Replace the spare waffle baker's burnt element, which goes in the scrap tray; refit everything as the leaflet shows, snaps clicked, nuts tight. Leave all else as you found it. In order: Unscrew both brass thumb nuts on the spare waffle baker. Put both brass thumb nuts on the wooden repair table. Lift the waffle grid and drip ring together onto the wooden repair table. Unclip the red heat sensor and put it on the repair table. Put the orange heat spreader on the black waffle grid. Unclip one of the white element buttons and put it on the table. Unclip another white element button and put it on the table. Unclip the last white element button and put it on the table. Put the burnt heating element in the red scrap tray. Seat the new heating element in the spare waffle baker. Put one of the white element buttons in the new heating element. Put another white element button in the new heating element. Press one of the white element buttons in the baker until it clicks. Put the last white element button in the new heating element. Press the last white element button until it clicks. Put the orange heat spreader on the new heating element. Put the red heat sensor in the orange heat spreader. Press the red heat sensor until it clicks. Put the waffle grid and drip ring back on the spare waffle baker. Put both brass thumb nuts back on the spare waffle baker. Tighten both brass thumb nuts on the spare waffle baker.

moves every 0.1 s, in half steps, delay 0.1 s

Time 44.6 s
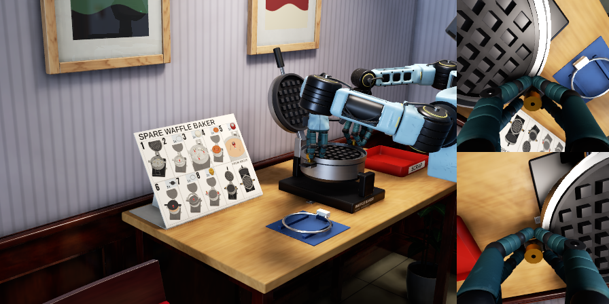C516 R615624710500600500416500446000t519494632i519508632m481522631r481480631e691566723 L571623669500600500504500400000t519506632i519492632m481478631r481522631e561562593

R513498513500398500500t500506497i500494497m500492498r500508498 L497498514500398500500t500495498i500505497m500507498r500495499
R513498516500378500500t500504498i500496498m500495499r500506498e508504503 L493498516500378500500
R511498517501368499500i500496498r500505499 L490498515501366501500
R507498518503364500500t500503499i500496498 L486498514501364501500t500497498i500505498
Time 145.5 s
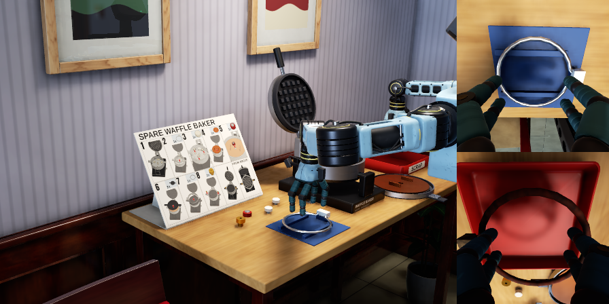C516 R667644776500600499571499429094t518444631i519555632m481554632r481445632e723581724 L560648618500600500570500571082t519549631i519451631m481451631r481549631e563582542

Rt502476491i500531486
Rm500527489r500475490
Ri500532485m500528489
R500498497t502475490i500533485m500528488r500474490
Rm500529488
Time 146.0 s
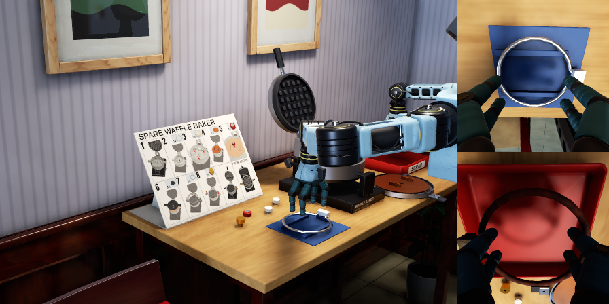C516 R667645776500600500571500429094t518444632i519555632m481554632r481445632e723582724 L560648618500600500570500571082t519549631i519451631m481451631r481549631e563582542

Ri500534484r500473489
R499496496t502474489m500530487
Rr500472489
R499496496t502473489i500535483m500531486r500472488
Rm500532486r500471488
Rt502472488i500536482
Rm500533485r500470487
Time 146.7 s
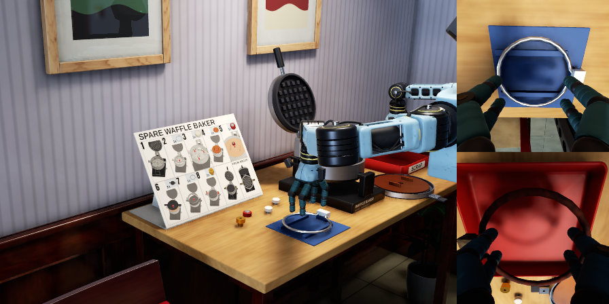C516 R667645776500600500571500429094t518445632i519555632m481555632r481445632e723582724 L560648618500600500570500571082t519549631i519451631m481451631r481549631e563582542

Ri500537482
Rt502471487i500537481m500534484r500469486
R501512499 L500510500500502500500
R500538500t502470487i500538481m500535484r500468486 L499532504500504500500
R500566500501500501500i500538480m500535483r500468485e484514504 L500552506500506500500
R499582501t502469486m500536483r500467485 L500562506
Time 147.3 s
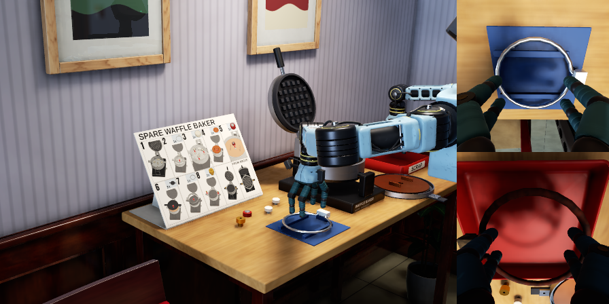C516 R667650776500600500571500429095t518445632i519556632m481555632r481445632e723583724 L560652619500600500571500570082t519549631i519451631m481451631r481549631e562582544

R501580501i500539479m500536482 L500560503
R503566500r500466484 L500554500501502501500
R501546499t503468485i500539478m500537481 L501540499
Ri500540478r500465484
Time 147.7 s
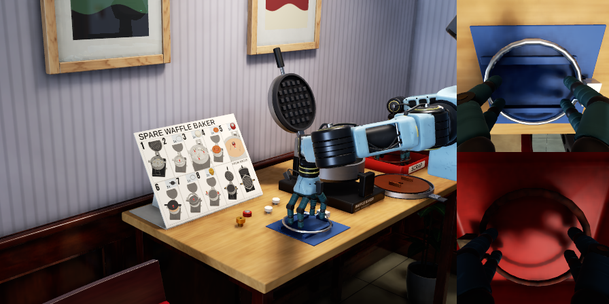C516 R667661776500600500571500429095t518445632i519556632m481555632r481445632e720586725 L559660619500600500572500569082t519549631i519451631m481451631r481549631e562584546

Rm500537480r500465483
R501502499t503467485i500540478m500538480r500464483
Ri500541477m500538479r500464482
Rm500539479 L500500497
Rr500463481
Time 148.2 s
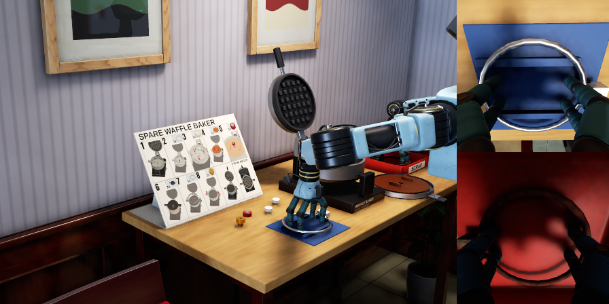C516 R667663776500600500571500429095t518445632i519555632m481555632r481445632e720587725 L559662619500600500572500569082t519549631i519451631m481451631r481549631e562585546

Rm500540478
Rt501487495i500519492m500518493r500484494 Lt500506500i500494500m500494500r500506500
Rt500505498i500497498m500496498r500504498 Lt500509500i500492500m500491500r500509500
R501498499500498500500t500508499i500492499m500492499r500508499 Li500492500
R501498499500500500500t500511500i500489500m500489500r500511500 Lt500504500r500505500
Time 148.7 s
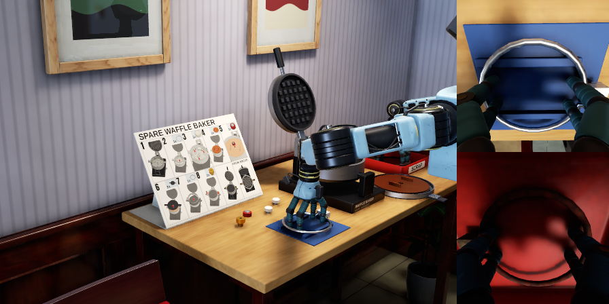C516 R667663776500600500571500430090t518448630i519554631m481553630r481448631e720587725 L559662619500600500572500569092t519555632i519446631m481445632r481555631e562585546

Rt500514501i500487501m500486501r500513501 Li500495499
R500498497t500513500i500487500m500487500r500513500 Lt500504499i500494499m500496499r500503500
R500496497t500512500i500488500m500488500r500512500 Lt500505499i500493499m500495499
R500478497t500512500i500488500m500488500r500511500 Li500492499m500494499r500504500
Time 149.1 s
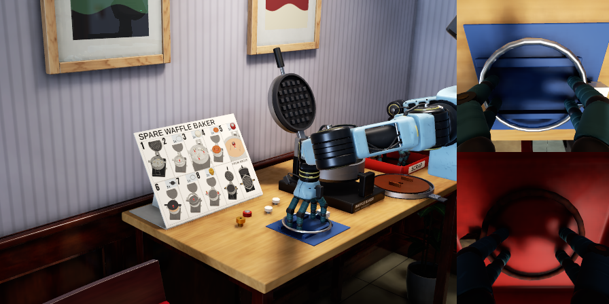C516 R667663776500600500571500429060t518463631i519539631m481538631r481462631e720587725 L559662619500600500572500569092t519555632i519446632m481445632r481556632e562585546

R500456497t500511500i500488500m500488500r500512500 L501496499t500506498m500494498r500504499
R499430496500498500500t500505500i500489500m500494500r500505500 L501484499i500491498m500493498r500505499
R490418490500496500500t500504500i500495500m500495500r500505500 L501468499t500507498i500490497m500493497
R459428473500486500500m500498500 L501452499500494500500t500508498m500492497r500506498
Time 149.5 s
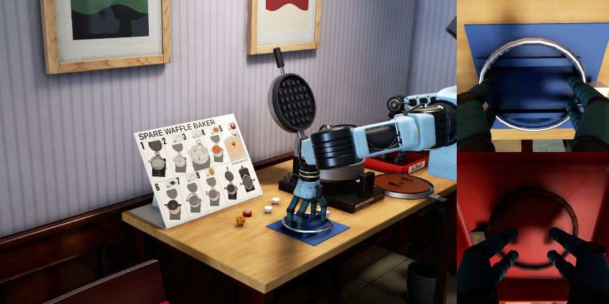C516 R666654776500600500571500430039t518473631i519528631m481529631r481471631e722584724 L559660619500600500572500569092t519555632i519446632m481445632r481555632e562584545

R424448451500476500500t500514496i500482494m500479494r500521494 L501438499500486500500i500489496
R394472433500468500500t500501500i500498500m500498500r500503500 L503420503500472500500t500509498i500488496m500491497r500507498
R379488426500464500500 L504402507500462500500i500487496
R375498421500462500500e426498508 L508390517497454500500t500510497i500486496m500490497
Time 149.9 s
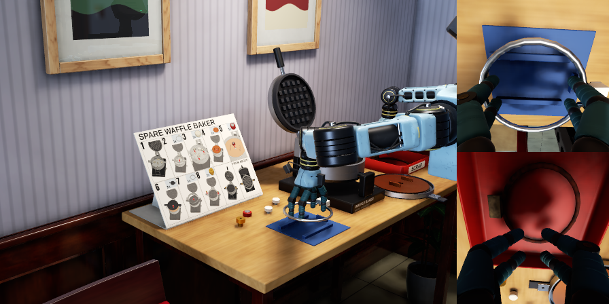C516 R653648768500600500580501441028t518477631i519522630m481521630r481479630e717583725 L559649620499600500564500577093t518555632i519446632m481445631r481556632e562582544

R375504421500462500500m500504501 L514384526497450500500m500489497r500508498
R375506418500462500500 L521388541497448500500t500511496i500485495
R375506421500462500500 L525394554497446500500i500484495m500488497r500508497e478460563
R376506420499462501500 L532406570497446500500t500512497i500483495r500509497e474456582
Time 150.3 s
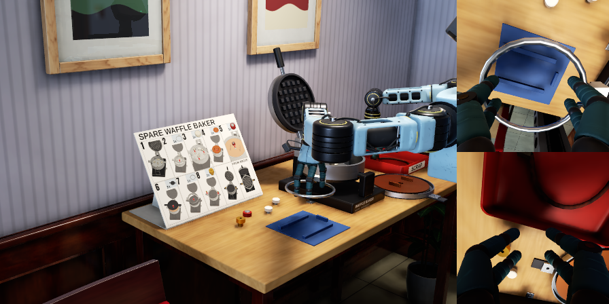C516 R633649756500600500591500458034t518475631i519525631m481525631r481475631e704583726 L562632625499600499541501591093t518555631i519446632m481445631r481556632e560579549

R382508426499464501500 L535418581497448500500t500513497m500487497
R399506434499470501500 L540434592497448500500i500482494r500510497
R421504448500476500500 L544450599499448499500t501514496
R452502466 L550466605500448500500i500481494m500486496r500511497
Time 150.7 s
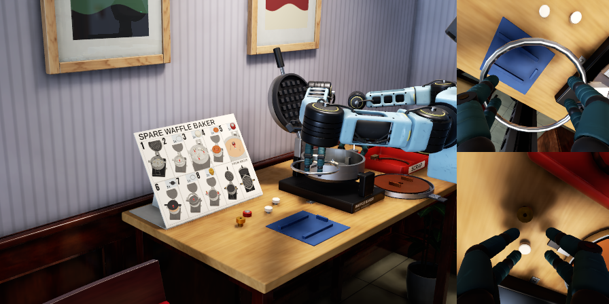C516 R617650746500600500597499474034t518475631i519525631m481525631r481475631e690584724 L567621638500600497514503599093t518555632i519446632m481444632r481556631e557573564

R476500481501492501500 L551480609500448500500t501515495i500480493
L553490611500448500500
L551498612500448500500t501516494i500479492m500485495r500512496
L551504612500448500500
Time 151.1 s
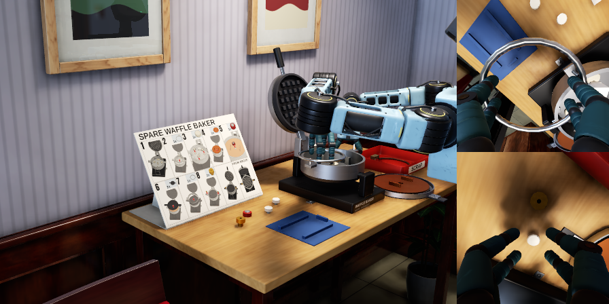C516 R613650744500600500597500478034t518475631i519525631m481525631r481475631e687584723 L574619655501600496486504599093t518555632i519446632m481444632r481556632e557570583

L551510612500446500500t501517494i500478492
L550514611500446500500m500484494r500513496
L550518611501446501500t501518494i500477491
L549522609501448501500i500476491m500483494
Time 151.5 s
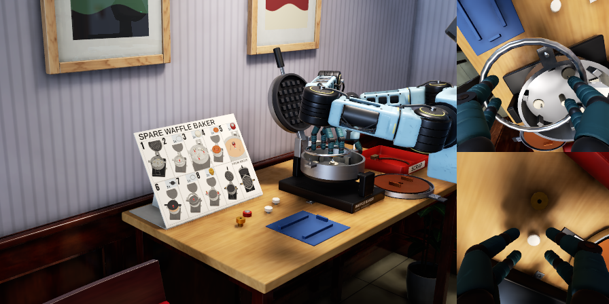C516 R613650744500600500597500478034t518475631i519525631m481525631r481475631e687584723 L582621673502600495459506591093t518555632i519446632m481445632r481556631e562570601

L547528605501448501500i500475491r500514496
L540542592503452500500t501519493i500474490m500482493
L532554572503458500500m500481493
L519562545503472500500t502519493i500473489
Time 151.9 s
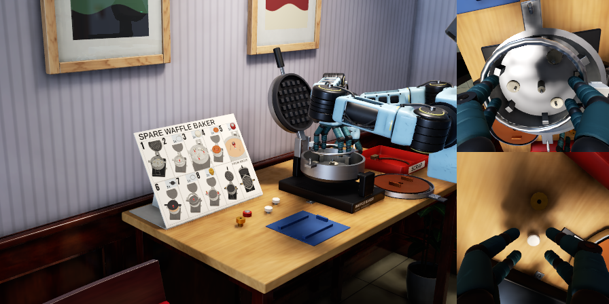C516 R613650744500600500597500478034t518475631i519525631m481525631r481475631e687584723 L589626688504600495436506577094t518556631i519446632m481445631r481556632e570572615

L510560521503484500500t502520493m500480493r500514495
L503544506i500472489r500515495
Li500471488m500479493
Lt502521492m500479492
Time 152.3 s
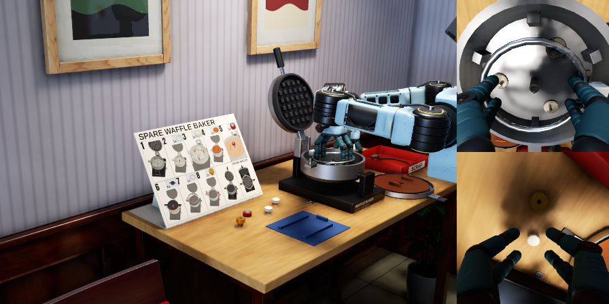C516 R613650744500600500597500478034t518475631i519525631m481525631r481475631e687584723 L590634691504600496431506572094t518556632i519446632m481445632r481556632e572576618

Li500470487m500478492
Lt502522492r500516495
Li500469487
R500502497t500501500i500498500m500499500r500502500 L500500497t502522491i500468486m500477491r500516494
R501518496i500499500r500501500 L499506496500504500500t502523491
R501536496 L497512497500508500500i500467485m500476491r500517494
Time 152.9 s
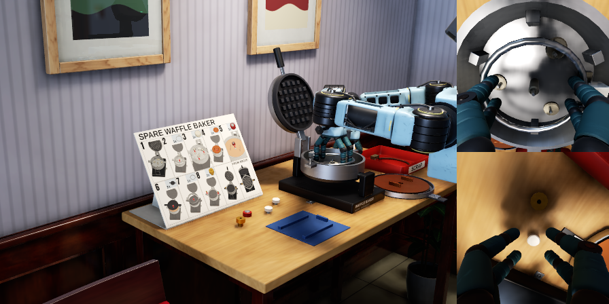C516 R613651744500600500597500478033t518475631i519525631m481525631r481475631e687585723 L590635691504600496431505572094t518556632i519446632m481445632r481556632e572576618

R501548496500498500500 L497518497500508500500i500467485r500517494
R501552496 L499520499500506500500t502524490i500466484m500475490
R503548497 L500522497r500518493
R503540497 L501520496t502525490i500465483
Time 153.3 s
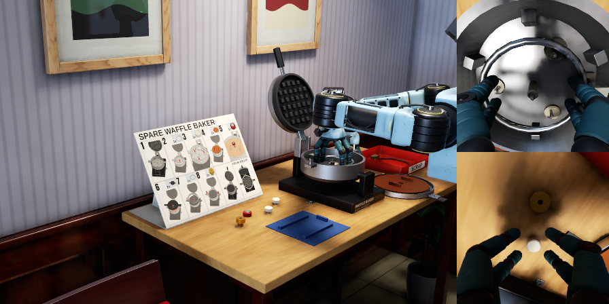C516 R613658743500600500598500478032t518476631i519524631m481524631r481476631e686588722 L589637691504600496434506575094t518556632i519445632m481444632r481556632e572578618

R503528497 L501514496m500474490
Lt502526489i500464482m500474489r500519493
Li500463482m500473489
Lt502526489
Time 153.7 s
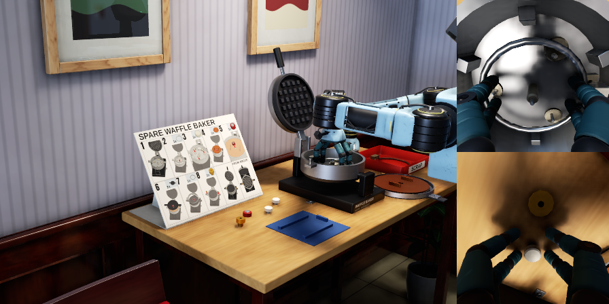C516 R614662743500600500598500478032t518476631i519524631m481524631r481476631e686590722 L589639691503600497434504575094t519556631i519446632m481445632r481556631e572578618

L500506497t502527489i500462481m500472488r500519493
Lr500520493
Li500461481m500471488
Lt502528489i500460480
Lt502528488m500470487
R499500499 Li500460479r500521492
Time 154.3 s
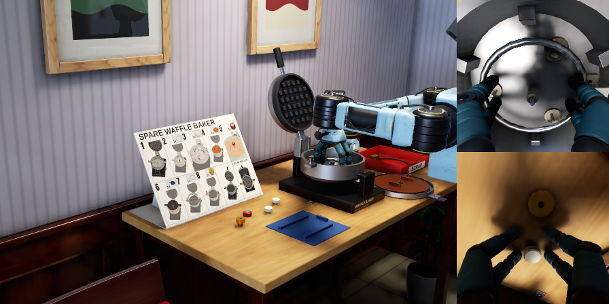C516 R614662743500600500598500478032t518476631i519524631m481524631r481476631e686590722 L589639691502600497434503575094t519556632i519445632m481445632r481556631e572578618

Lt502529487m500470486
Li500459478m500469486
Lt502530487i500459478r500522492
Lt502530486i500458476m500469485
Lm500468485
Lt502531486i500457476
Lt500499498i500496497m500501498r500495499
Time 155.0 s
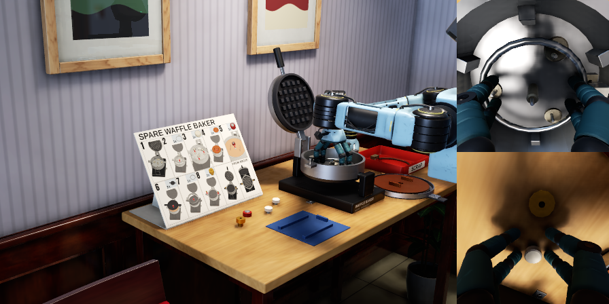C516 R614663743500600500598500478032t518476631i519524631m481524631r481476631e685590722 L589639691502600497434503575094t519556632i519446632m481445632r481556632e572578618

Lt500492499i500507499m500508499r500491499
Lt500490499i500509499m500510499r500490499
R501498499 Lt500495501i500503501m500503501r500498501
L501498496499502499500t500483501i500526500m500525500r500476500
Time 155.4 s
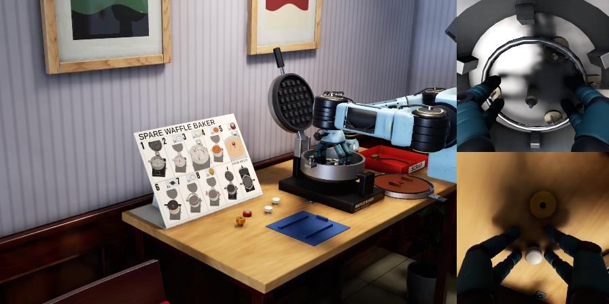C516 R613663744500600500598500478032t518476631i519524631m481524631r481476631e685590722 L589640691504600496434505575080t519548631i519451631m481452631r481549631e572579618

Lt500468495i500547490m500547490r500454490
L500492497500500500500t500497499i500503499m500504499r500497499
L500480497t500508500i500489500m500489500r500511500
L500464497
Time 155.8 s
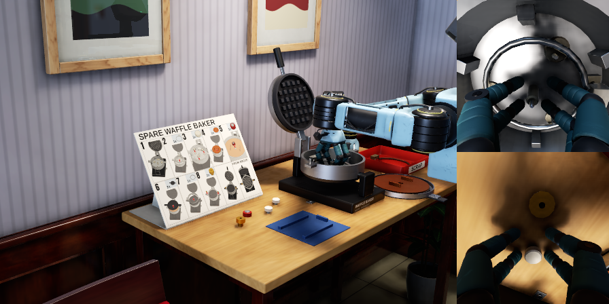C516 R614663744500600500598500478032t518476631i519524631m481524631r481476631e686590722 L589639691504600496434506575050t519536631i519469631m481470630r481531631e572578618

L501452496
L501444496
L500440497
L500450497
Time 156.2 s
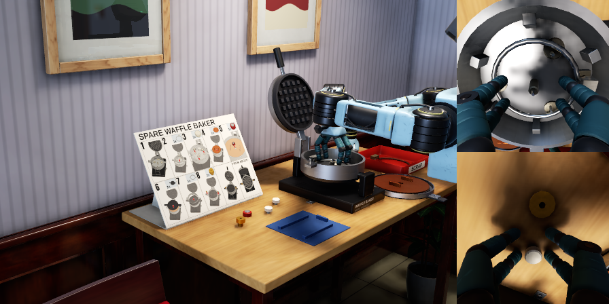C516 R614663744500600500598500478032t518476631i519524631m481524631r481476631e686590722 L589631691504600496434505575069t519543631i519458631m481458631r481543632e572575618

L500466497
hold
hold
hold
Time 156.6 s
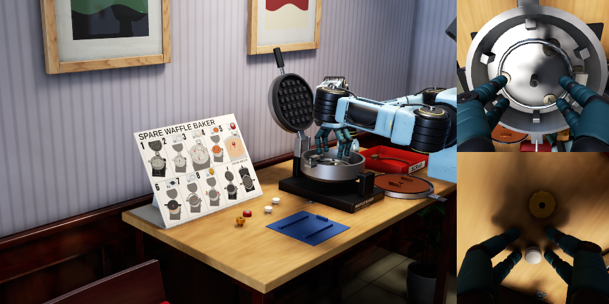C516 R614663744500600500598500478032t518476631i519524631m481524631r481476631e686590722 L589627691504600496434506575069t519543631i519458631m481457631r481543632e572573618

hold
L501522499507498507500t500507500i500493500m500494500r500506500
L503544497513496513500
L503560497514496514500
L504560496511498509500
